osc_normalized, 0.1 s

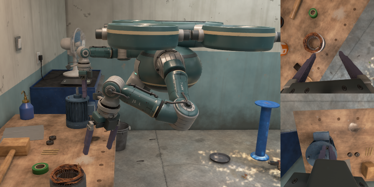R 397 -295 180, 0 0 -100, 12 99 0, 10. L 278 348 178, 24 -19 -95, -80 -59 -8, 80. Camera 201 1247 612, -6 -96 -26, -100 6 2

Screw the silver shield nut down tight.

[0.000, 0.000, 0.000, 0.000, 0.000, -0.322, 1.00, 0.000, 0.000, 0.000, 0.000, 0.000, 0.000, -1.00]
